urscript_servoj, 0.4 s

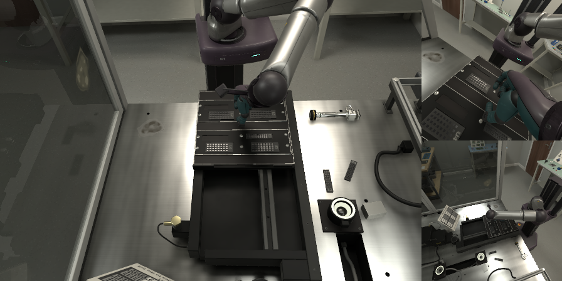R joints -41 66 -77 77 35 110 149, 483 -33 972, 0 -21 -98, -100 2 0, 21, tips 17 22 107, 17 72 107, 7 44 72, -10 40 63, -22 40 56. Torso joints 654. Base. Camera 1159 -148 1706, -63 3 -78, 12 99 -6
servoj([-0.7078, 1.1524, -1.3437, 1.3512, 0.6103, 1.9151, 2.6039])
rq_move(198)
set_thumb([0.017, 0.022, 0.107])
set_index([0.017, 0.072, 0.107])
set_middle([0.007, 0.044, 0.072])
set_ring([-0.010, 0.040, 0.063])
set_little([-0.022, 0.040, 0.056])
set_torso([0.654])
set_base([0.000, 0.000, 0.0000])

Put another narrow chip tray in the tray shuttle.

servoj([-0.7837, 1.1965, -1.2778, 1.0746, 0.5505, 1.8900, 2.4469])
rq_move(199)
set_middle([0.007, 0.044, 0.074])
set_ring([-0.010, 0.040, 0.065])
set_little([-0.022, 0.040, 0.059])
set_base([0.000, 0.000, 0.0001])
